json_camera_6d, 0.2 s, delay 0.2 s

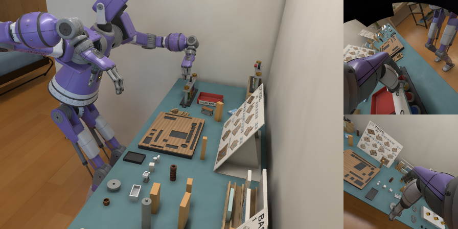R -235 -99 1000, -5 88 47, 96 17 -20, 96, tips 15 -12 123, 21 106 124, 4 106 125, -13 107 122. L 81 -232 1759, -3 89 46, 29 -44 85, 6, tips 16 -32 124, 16 -61 125, 7 -45 62, -10 -43 55. Base. Camera 1552, 6 -88 -47
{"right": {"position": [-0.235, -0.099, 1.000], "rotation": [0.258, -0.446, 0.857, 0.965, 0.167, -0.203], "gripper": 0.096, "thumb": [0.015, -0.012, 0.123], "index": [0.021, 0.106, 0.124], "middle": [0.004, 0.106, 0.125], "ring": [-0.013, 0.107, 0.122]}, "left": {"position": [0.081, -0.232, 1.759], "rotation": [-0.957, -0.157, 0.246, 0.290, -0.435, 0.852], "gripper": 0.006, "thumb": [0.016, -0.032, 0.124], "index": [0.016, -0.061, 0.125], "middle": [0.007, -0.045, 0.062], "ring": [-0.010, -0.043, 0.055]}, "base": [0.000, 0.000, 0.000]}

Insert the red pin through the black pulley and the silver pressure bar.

{"right": {"position": [-0.235, -0.099, 1.001], "rotation": [0.258, -0.446, 0.857, 0.965, 0.167, -0.203], "gripper": 0.096, "thumb": [0.015, -0.012, 0.123], "index": [0.021, 0.106, 0.124], "middle": [0.004, 0.106, 0.125], "ring": [-0.013, 0.107, 0.122]}, "left": {"position": [0.098, -0.229, 1.755], "rotation": [-0.957, -0.157, 0.246, 0.290, -0.437, 0.852], "gripper": 0.000, "thumb": [0.018, -0.051, 0.118], "index": [0.018, -0.044, 0.119], "middle": [0.007, -0.045, 0.062], "ring": [-0.010, -0.043, 0.055]}, "base": [0.000, 0.000, 0.000]}
